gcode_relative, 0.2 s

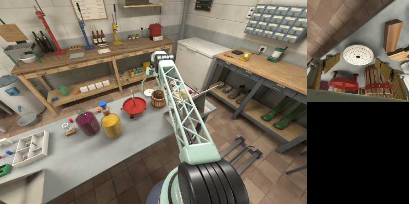R 905 -285 816, -40 40 -83, -71 -71 0, 143. Camera 51 169 1588, 62 -36 -70, -50 -86 0

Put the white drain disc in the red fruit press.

G91 G1 X0.6 Y0.8 Z-1.4 A0.0 B0.0 C0.0 S108.0
